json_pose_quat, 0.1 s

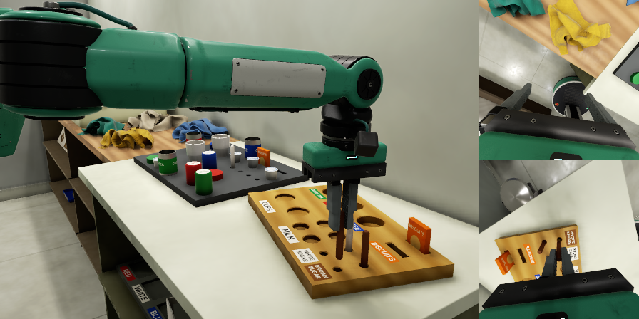R 282 -799 108, 0 0 -100, -78 63 0, 10. L 517 286 241, 0 0 -100, 0 -100 0, 110. Base. Camera -272 -1045 378, 75 60 -28, 62 -79 -2
{"right": {"position": [0.282, -0.799, 0.108], "rotation": [0.002, -0.429, 0.903, 0.001], "gripper": 0.010}, "left": {"position": [0.517, 0.286, 0.241], "rotation": [0.000, -1.000, 0.000, 0.001], "gripper": 0.110}, "base": [0.000, 0.000, 0.000]}

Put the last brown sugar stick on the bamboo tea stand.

{"right": {"position": [0.281, -0.800, 0.105], "rotation": [0.001, -0.429, 0.903, -0.001], "gripper": 0.008}, "left": {"position": [0.517, 0.287, 0.241]}}
